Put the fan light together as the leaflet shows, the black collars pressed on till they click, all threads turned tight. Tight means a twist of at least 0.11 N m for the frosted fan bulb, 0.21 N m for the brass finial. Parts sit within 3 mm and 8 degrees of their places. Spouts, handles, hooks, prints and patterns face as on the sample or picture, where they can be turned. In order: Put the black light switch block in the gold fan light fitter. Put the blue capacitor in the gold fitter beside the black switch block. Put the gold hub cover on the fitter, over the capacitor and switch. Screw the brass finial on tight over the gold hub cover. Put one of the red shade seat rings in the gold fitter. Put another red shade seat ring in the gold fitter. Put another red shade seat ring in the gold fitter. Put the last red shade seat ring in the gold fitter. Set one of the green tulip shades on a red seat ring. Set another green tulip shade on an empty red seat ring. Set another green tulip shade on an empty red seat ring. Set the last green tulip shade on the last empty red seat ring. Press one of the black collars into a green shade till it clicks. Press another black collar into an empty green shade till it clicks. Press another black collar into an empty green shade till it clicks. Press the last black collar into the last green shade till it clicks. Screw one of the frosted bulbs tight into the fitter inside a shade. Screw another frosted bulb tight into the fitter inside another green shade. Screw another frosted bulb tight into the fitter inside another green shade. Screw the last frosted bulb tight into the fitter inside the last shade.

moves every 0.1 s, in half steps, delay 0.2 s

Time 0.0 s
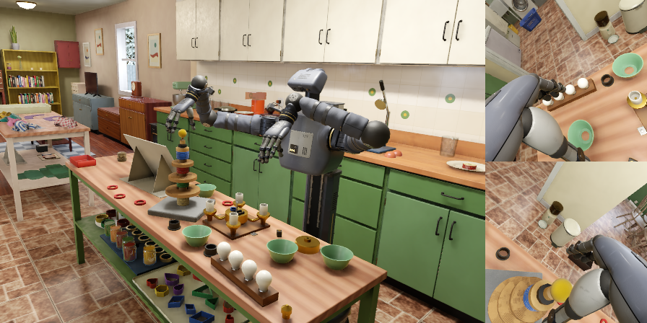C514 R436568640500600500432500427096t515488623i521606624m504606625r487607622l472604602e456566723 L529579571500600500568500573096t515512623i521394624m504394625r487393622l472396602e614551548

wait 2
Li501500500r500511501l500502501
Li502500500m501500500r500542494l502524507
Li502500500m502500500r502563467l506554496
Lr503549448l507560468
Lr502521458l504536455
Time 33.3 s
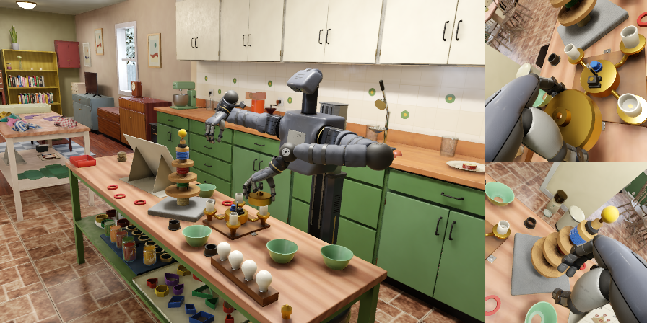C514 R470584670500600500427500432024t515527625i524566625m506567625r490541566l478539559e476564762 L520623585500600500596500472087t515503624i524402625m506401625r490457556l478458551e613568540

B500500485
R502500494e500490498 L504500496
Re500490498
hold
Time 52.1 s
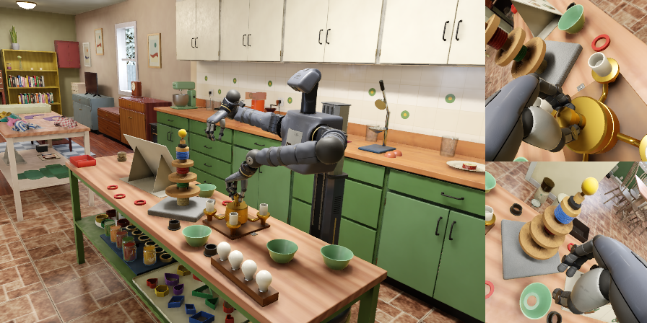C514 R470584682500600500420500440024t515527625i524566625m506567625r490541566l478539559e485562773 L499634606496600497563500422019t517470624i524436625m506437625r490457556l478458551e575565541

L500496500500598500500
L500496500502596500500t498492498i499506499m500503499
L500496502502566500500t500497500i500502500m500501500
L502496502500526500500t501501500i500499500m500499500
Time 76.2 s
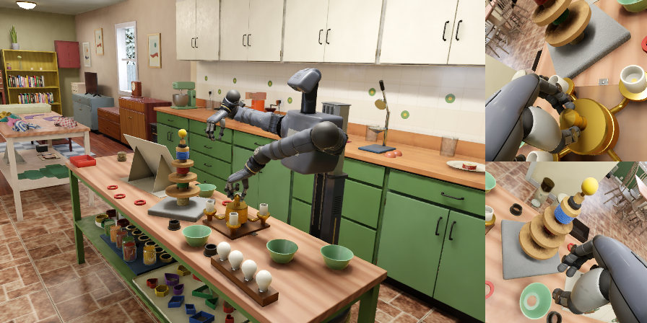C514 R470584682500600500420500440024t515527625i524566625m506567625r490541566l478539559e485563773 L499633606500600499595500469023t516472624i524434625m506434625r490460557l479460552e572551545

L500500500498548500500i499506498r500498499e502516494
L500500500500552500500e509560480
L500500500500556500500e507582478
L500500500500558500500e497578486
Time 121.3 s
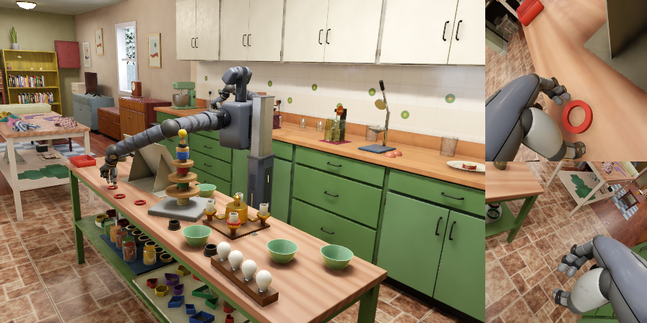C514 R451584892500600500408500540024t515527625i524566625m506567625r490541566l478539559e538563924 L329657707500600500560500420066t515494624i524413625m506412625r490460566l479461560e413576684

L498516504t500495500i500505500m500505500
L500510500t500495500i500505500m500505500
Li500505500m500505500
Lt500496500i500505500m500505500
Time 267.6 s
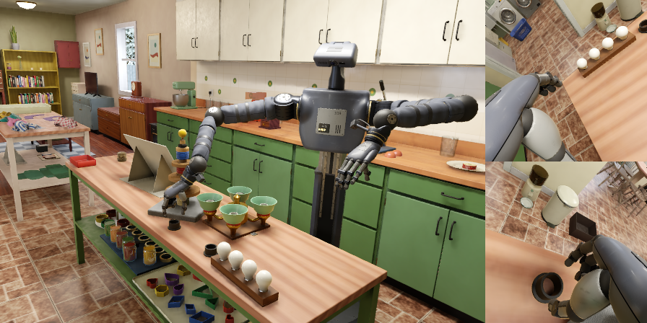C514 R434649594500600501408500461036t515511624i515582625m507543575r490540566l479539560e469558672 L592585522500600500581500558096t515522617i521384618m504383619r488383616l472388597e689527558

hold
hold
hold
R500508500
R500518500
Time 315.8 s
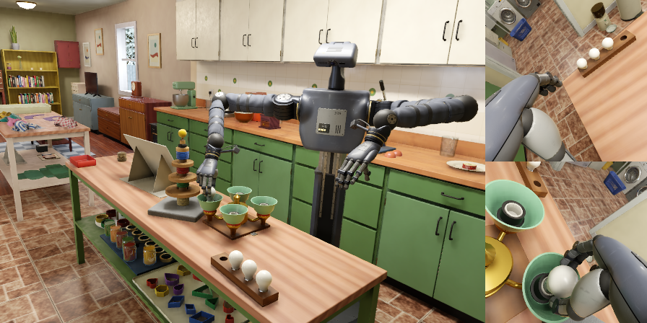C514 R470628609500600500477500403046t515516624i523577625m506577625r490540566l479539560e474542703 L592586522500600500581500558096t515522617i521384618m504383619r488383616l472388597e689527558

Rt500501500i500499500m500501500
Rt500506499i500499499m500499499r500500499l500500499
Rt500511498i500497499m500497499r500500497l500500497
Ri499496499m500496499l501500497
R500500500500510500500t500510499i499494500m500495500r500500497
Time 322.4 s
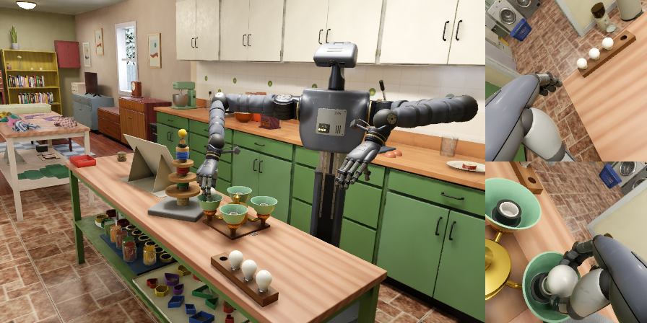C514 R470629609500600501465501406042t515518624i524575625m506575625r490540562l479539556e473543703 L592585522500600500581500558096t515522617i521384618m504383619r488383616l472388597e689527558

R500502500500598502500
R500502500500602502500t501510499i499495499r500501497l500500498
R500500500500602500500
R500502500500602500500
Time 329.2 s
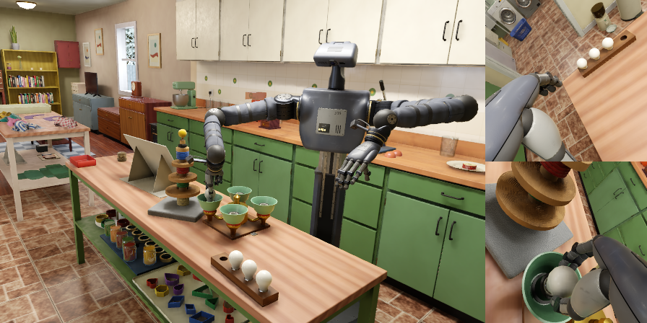C514 R470630609499600500496500600041t514518624i524573625m506574625r490542556l478542551e470558657 L592586522500600500581500558096t515522617i521384618m504383619r488383616l472388597e689527558

R500498500498608498500
R500500498498604500500t504514498i499493499m499493498e494492542
R500498498498574500500t503505500i499498500m500497500
Rt502498500i500501500m500501500
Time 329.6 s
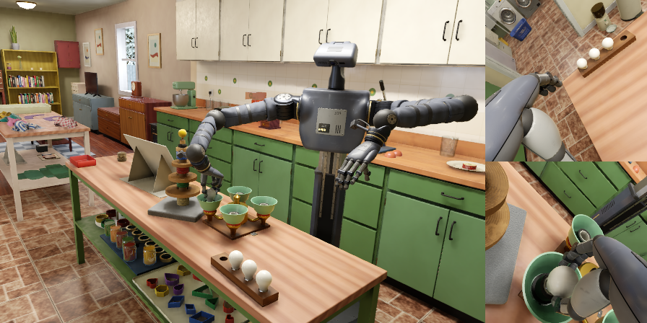C514 R470630609500600501568500573040t511518624i524573625m507574625r490542556l478542551e470560660 L592586522500600500581500558096t515522617i521384618m504383619r488383616l472388597e689527558

R502496498498474498500t503497500i499502500m500501500
R500496500500430500500t502496500i500503500m500503500
R500498498500436500500t501496500i500504500m500504500
R500500500500468500500t501496500i500506499m500505499r500498503l500499501
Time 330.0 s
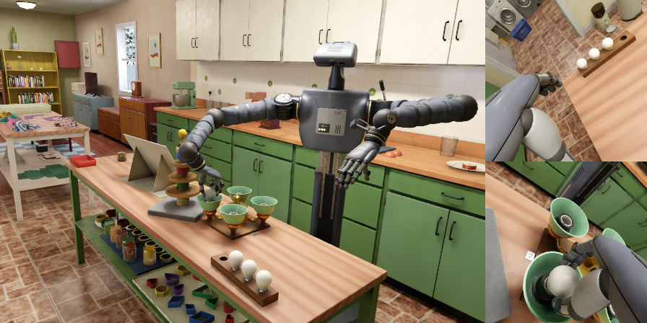C514 R470630609500600500583500555044t512516624i524575626m507576626r490542556l478542551e469559663 L592585522500600500581500558096t515522617i521384618m504383619r488383616l472388597e689527558

R500500500500490500500t502498500r500498506l500498505
R500500502i500502500r500498506l500499504
Rr500500503l500499503
Rt501504500i500496500m500497500r500500505l501499505
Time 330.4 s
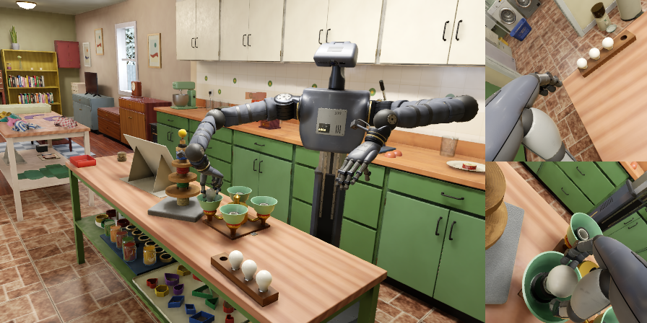C514 R470630609500600500563500578054t514512624i524581625m507581625r490541559l478540553e470559660 L592586522500600500581500558096t515522617i521384618m504383619r488383616l472388597e689527558

Rt501506500i500495500m500495500r500500504
Ri500495500
Rt500504500i500495500m500495500
Rt500499500i500495500m500496500
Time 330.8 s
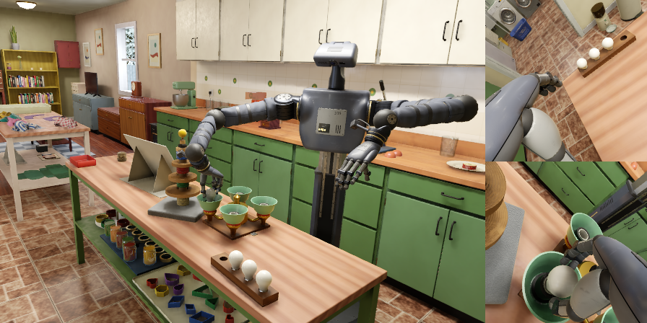C514 R470630609500600500563500578048t515515624i524578625m507579625r490540566l479539559e470559660 L592586522500600500581500558096t515522617i521384618m504383619r488383616l472388597e688527558

Rt500501500i499499500m499500500
Rt501509499i499497499m500498499r500500498l500500499
Rt501516498i499494499m500495499r500500497l500500497
Rt501517497i499492499m500493498r500500497l501500497
R500500500500508500500t501517497i499491499m500491498r500500497l501501497
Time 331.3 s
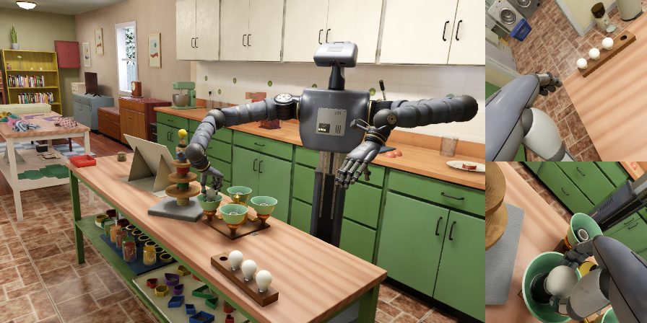C514 R470630609500600500563500578043t515518624i524575625m506576625r490540565l479539559e470559660 L592586522500600500581500558096t515522617i521384618m504383619r488383616l472388597e688527558

R502500500500518500500i499490498r500500497l501501497
R502500500500524500500r500500497
R500500500500524500500t503517497r500500497l500500498
R502498500500524500500
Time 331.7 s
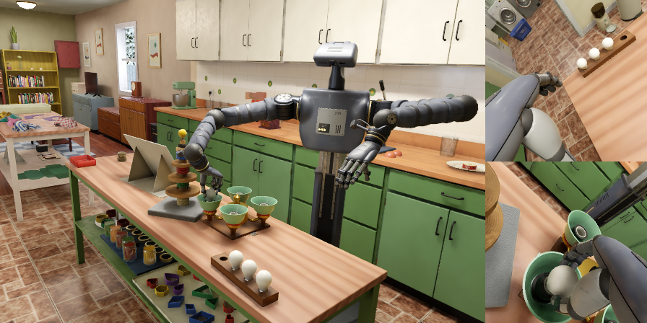C514 R470630609500600500569500572041t513519624i524574625m507575625r490540561l479540555e470559660 L592586522500600500581500558096t515522617i521384618m504383619r488383616l472388597e689527558

R502498498500524500500t507517497r500501497l500500498
R502498498500526500500
R502498500500524500500
R502498500500516498500t510517497i498492499m499491498r499501499l500501499
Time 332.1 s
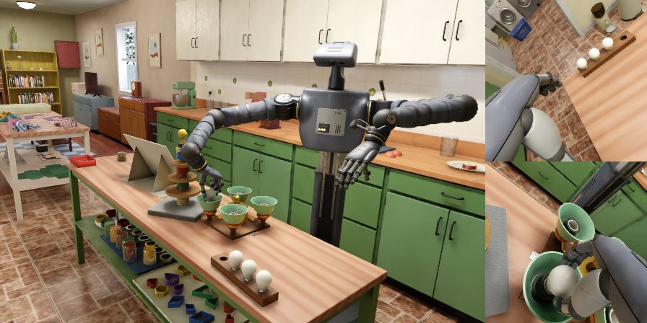C514 R470630609500600500580500560040t511519624i525573625m507575625r490541558l479540552e469559662 L592586522500600500581500558096t515522617i521384618m504383619r488383616l472388597e689527558

hold
R500498500500504500500
Rt512517497r500502499l500501499
R500496500t509514498i498493499m499493498r500501499
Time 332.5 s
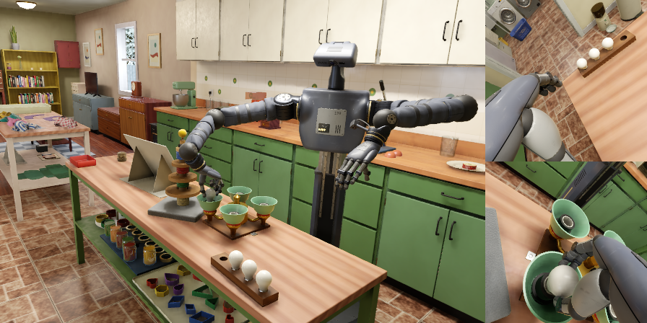C514 R470630609500600500585500553040t510519624i525573625m507575625r490541557l478541551e469559664 L592586522500600500581500558096t515522617i521384618m504383619r488383616l472388597e689527558

Rt503505500i499497500m500498500l500500501
Rt499499500i500501500m500501500r500499501l500499501
Rt499498500i500501500m500502500
Rt500497500i500502500m500503500
Rt500496500i500503500m500504500
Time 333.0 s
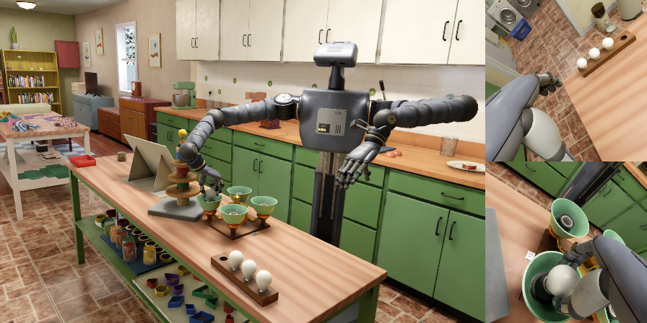C514 R470630609500600500585500552042t511518624i525575626m506575626r490542556l478541551e469559664 L592586522500600500581500558096t515522617i521384618m504383619r488383616l472388597e689527558

Rt502495500i500506500m500505500r500498503l501500502
Rt503497500i499504499r500497503l501499505
Rt503498500m500501499r500499506
Rt502500500i499500500
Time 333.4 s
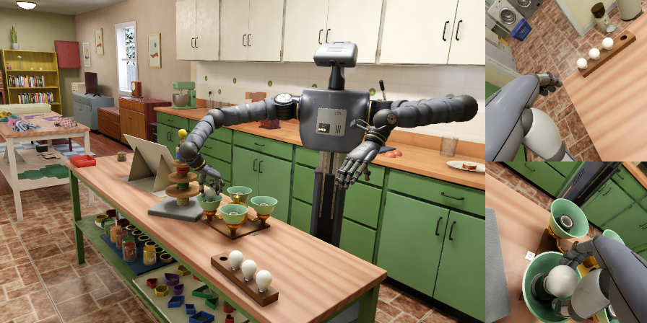C514 R470630609500600500586500551051t511514624i525579626m506580626r490541558l478541552e469559664 L592586522500600500581500558096t515522617i521384618m504383619r488383616l472388597e688527558

Rt502500500r500500503l500500502
Rr500500502l500500502
R500498500m500500501r500500502
R500488500l500500501
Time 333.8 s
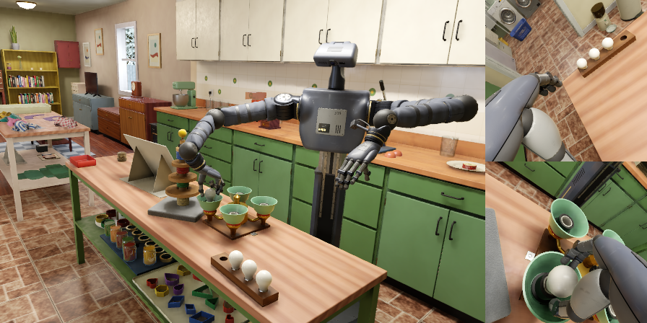C514 R470630609500600500586500551053t514513624i524581626m506581625r490539564l478540557e469559664 L592586522500600500581500558096t515522617i521384618m504383619r488383616l472388597e689527558

R500478500r500501501l501500501
R502470502
R502464500t500498500i500502500m500502500
R503460486500508500500
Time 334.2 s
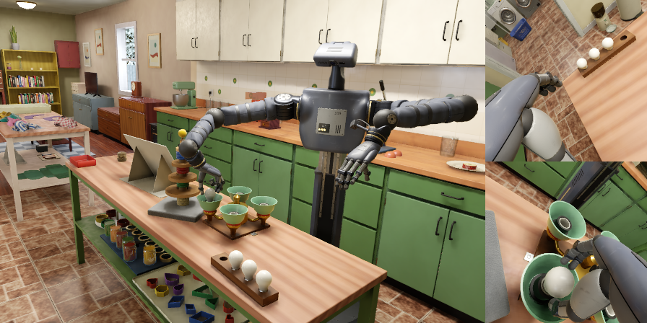C514 R470627609500600500586500551053t515513624i524581626m506581626r490540566l479539559e469558664 L592586522500600500581500558096t515522617i521384618m504383619r488383616l472388597e689527558

R509460468500516500500
R514472447500524500500
R517486433500528500500
R515502435500528500500
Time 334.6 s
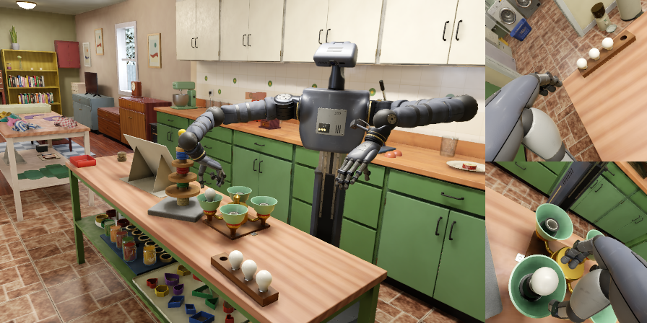C514 R471618604500600500590500544057t515511624i524583626m506583626r490540566l479540559e469556664 L592585522500600500581500558096t515522617i521384618m504383619r488383616l472388597e689527558

R514510447500524500500
R509512464498518500500e505504480
R505508478498512500500e501496486
R504504490500506500500e502500494
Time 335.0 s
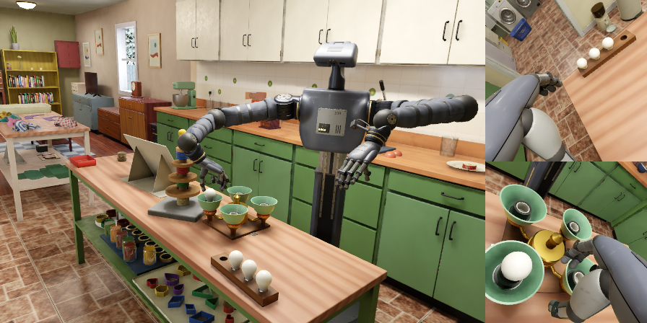C514 R474619592500600501596500527057t515511624i524583626m506583626r490540566l479540559e470558656 L592586522500600500581500558096t515522617i521384618m504383619r488383616l472388597e689527558

hold
hold
hold
B500500504
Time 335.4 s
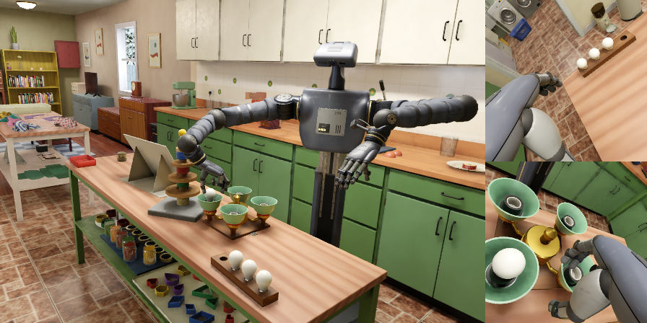C514 R475620590500600501597500523057t515511624i524583626m506583626r490540566l479540559e471558654 L592586522500600500581500558096t515522617i521384618m504383619r488383616l472388597e689527558

B500500516
B500500535
R504498496 L506500498 B500500552
B500500561
B500500562
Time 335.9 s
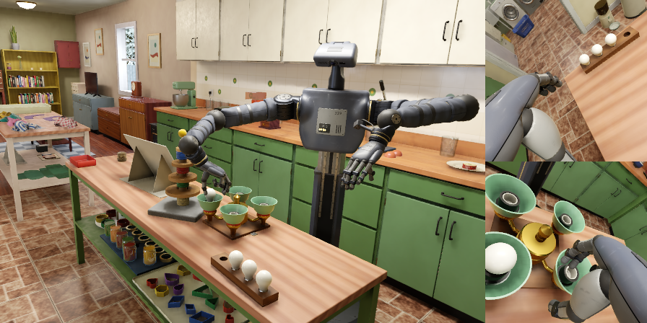C514 R478620584500600500596500527057t515511624i524583626m506583626r490540566l479540559e472558648 L598585522500600500579500562096t515522617i521384618m504383619r488383616l472388597e693527562

B500500556
B500500545
B500500527
L496500502
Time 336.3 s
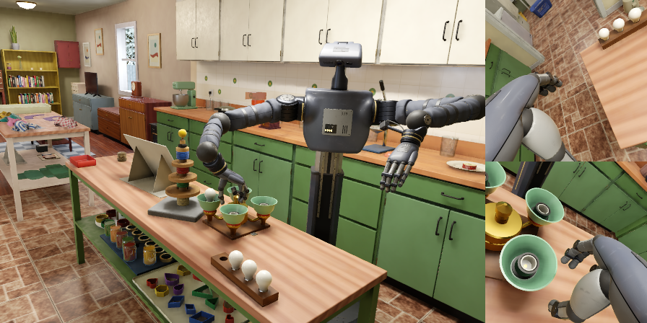C514 R496620561500600501590500544057t515511624i524583626m506583626r490540566l479540559e478558623 L626586522500600500566500575096t515522617i521384618m504383619r488383616l472388597e711527579

R496500502 L494500500
hold
hold
hold
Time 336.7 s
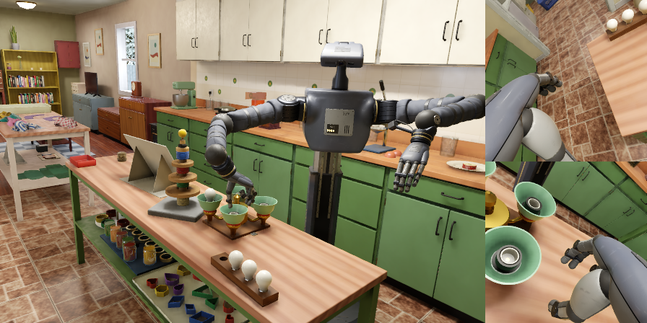C514 R501620556500600501588500548057t515511624i524583626m506583626r490540566l479540559e480558617 L632586523500600500563500578096t515522617i521384618m504383619r488383616l472388597e715527584

hold
R502504498500496500500
R502512496500490500500
R506520492500482500500
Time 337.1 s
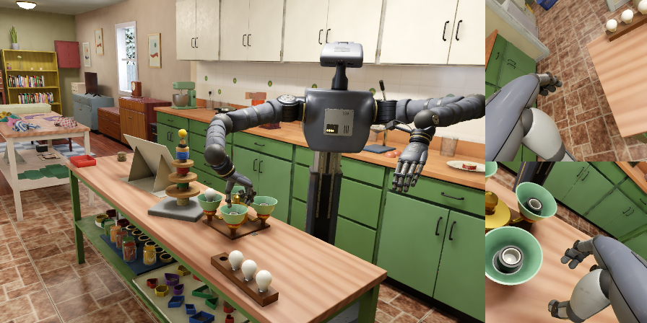C514 R501620557500600500588500548057t515511624i524583626m506583626r490540566l479540559e480558617 L632586523500600500563500578096t515522617i521384618m504383619r488383616l472388597e715527584

R510524488500474500500
R509528484500468500500
R511530482500464500500
R509532482500462500500
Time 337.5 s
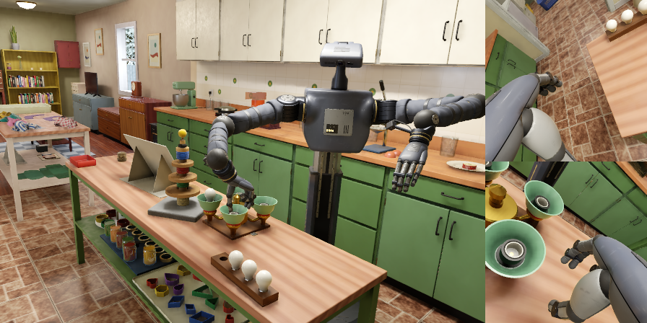C514 R502623555500600500581500559057t515511624i524583626m506583626r490540566l479540559e483560613 L632585523500600500563500578096t515522617i521384618m504383619r488383616l472388597e715527584

R507530484500462500500
R507526482500462502500
R507524482500462502500
R507522482500462500500
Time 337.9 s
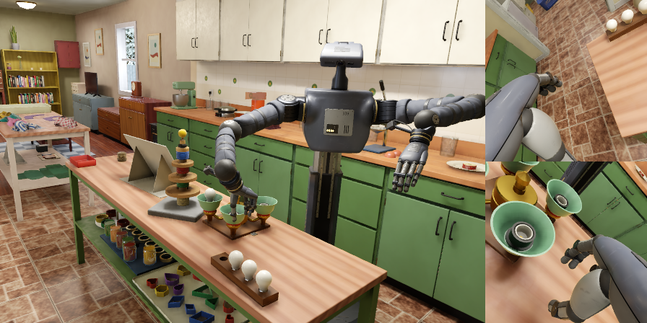C514 R504630551501600501562499578057t515511624i524583626m506583626r490540566l479540559e490563604 L632586523500600500563500578096t515522617i521384618m504383619r488383616l472388597e715527584

R507522482500464500500
R505520480500464500500
R503518478500462500500
R503514476498462500500
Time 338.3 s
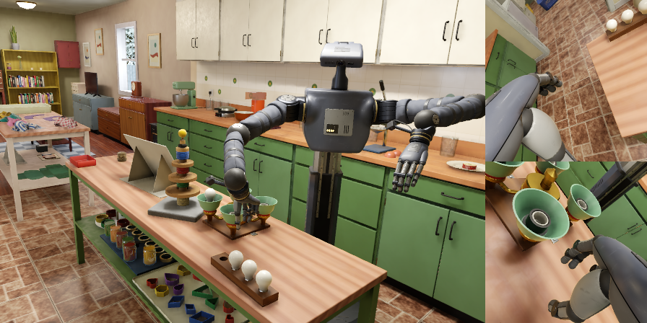C514 R505635547500600501538499592057t515511624i524583626m506583626r490540566l479540559e499565596 L632586523500600500563500578096t515522617i521384618m504383619r488383616l472388597e715527584

R503512476498462500500
R501508476500462502500
R499506476500464502500
R497504476500464500500
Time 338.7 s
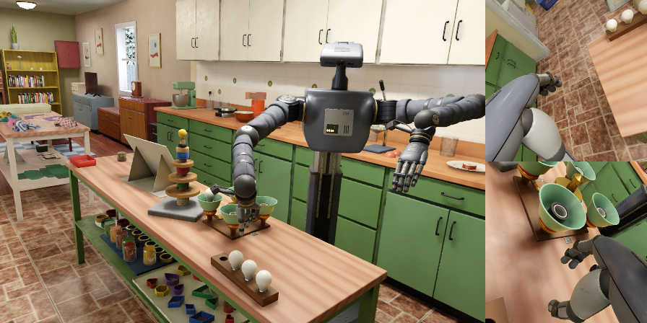C514 R506638542500600500511500599057t515511624i524583626m506583626r490540566l479540559e507566590 L632586523500600500563500578096t515522617i521384618m504383619r488383616l472388597e715527584

R497502478500462500500
R497498478500462500500
R497496478498462500500
R495494478498464500500
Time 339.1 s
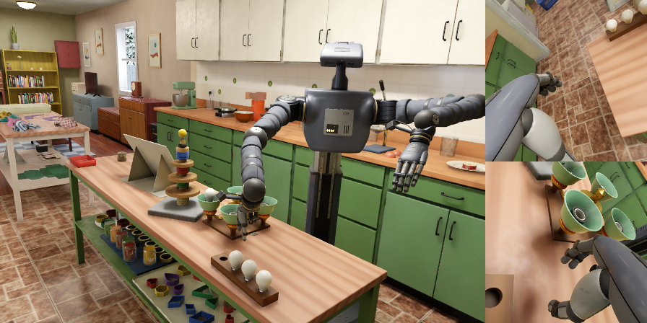C514 R505639537500600501483499599057t515511624i524583626m506583626r490540566l479540559e515566585 L632586523500600500563500578096t515522617i521384618m504383619r488383616l472388597e715527584

R495494478500464500500
R495494478500462500500
R495494480500462502500
R495492480500464502500
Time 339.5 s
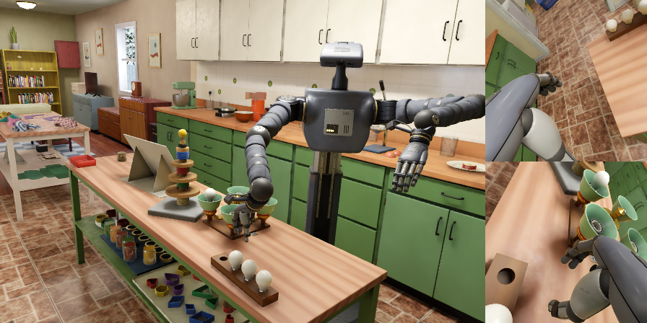C514 R505638532500600500457500590057t515511624i524583626m506583626r490540566l479540559e517564584 L632585523500600500563500578096t515522617i521384618m504383619r488383616l472388597e715527584

R495492482500464500500
R495494482500462500500
R495494482500462500500
R495494480498462500500
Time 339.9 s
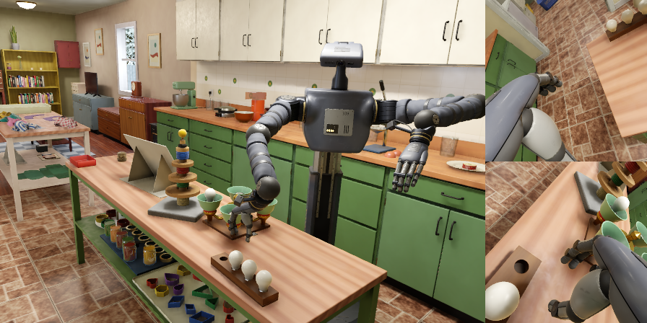C514 R504637528500600501434499575057t515511624i524583626m506583626r490540566l479540559e516562583 L632586523500600500563500578096t515522617i521384618m504383619r488383616l472388597e715527584

R495494482498464500500
R497496482500464500500
R495494482500462500500
R495496482500462500500
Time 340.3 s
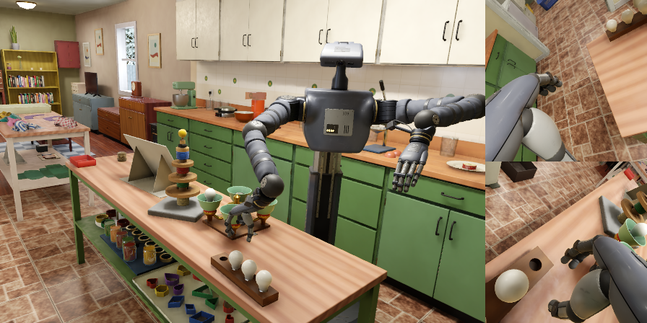C514 R503636524500600500415500553057t515511624i524583626m506583626r490540566l479540559e513559584 L632586523500600500563500578096t515522617i521384618m504383619r488383616l472388597e715527584

R497496482500464500500
R497498484500464500500
R497496482500462500500
R497498482500462500500
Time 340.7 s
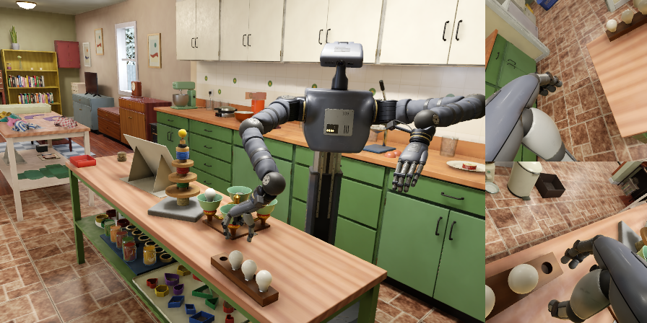C514 R502635520500600500404499528057t515511624i524583626m506583626r490540566l479540559e510557586 L632586523500600500563500578096t515522617i521384618m504383619r488383616l472388597e715527584

R497498484500464498500
R497500484500464498500
R497500482500462500500
R497500482498462500500
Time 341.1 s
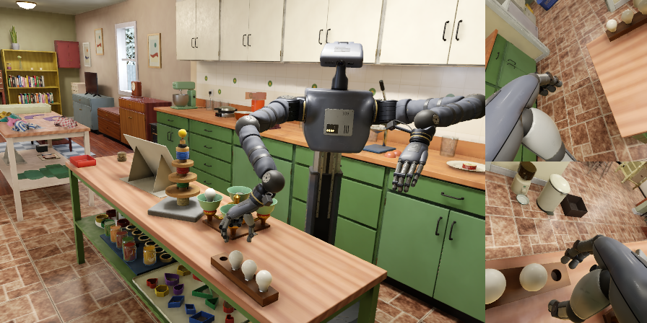C514 R501635516500600501400500501057t515511624i524583626m506583626r490540566l479540559e506555588 L632586523500600500563500578096t515522617i521384618m504383619r488383616l472388597e715527584

R499502484498462500500
R499502486500464500500
R499502484500464500500
R499504486500468500500
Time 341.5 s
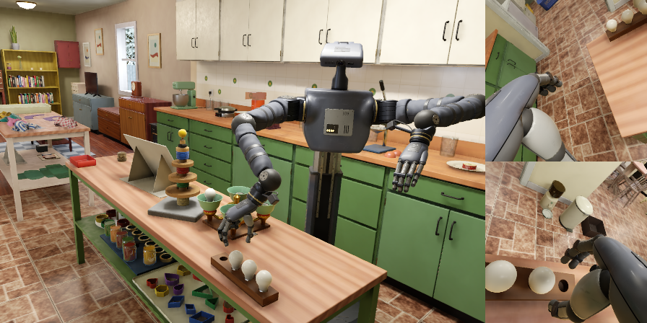C514 R501635513500600500404500473057t515511624i524583626m506583626r490540566l479540559e502554590 L632586523500600500563500578096t515522617i521384618m504383619r488383616l472388597e715527584

R500504490500474500500
R500502494500482500500
R498502496498488500500
R500500498
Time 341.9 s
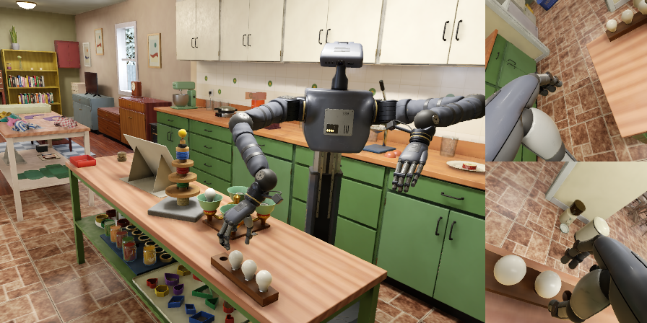C514 R501636510500600501413500451057t515511624i524583626m506583626r490540566l479540559e500553592 L632586523500600500563500578096t515522617i521384618m504383619r488383616l472388597e715527584

hold
hold
hold
R500508500
